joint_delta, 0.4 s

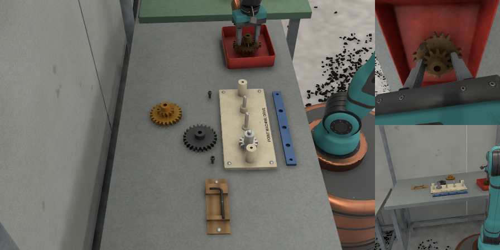R joints 12 -19 123 0 76 55, 450 -86 55, 0 0 -100, 93 38 0, 54. Camera 469 1198 971, 11 -67 -73, -99 -13 -4

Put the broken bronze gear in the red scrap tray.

R501503516500481500490
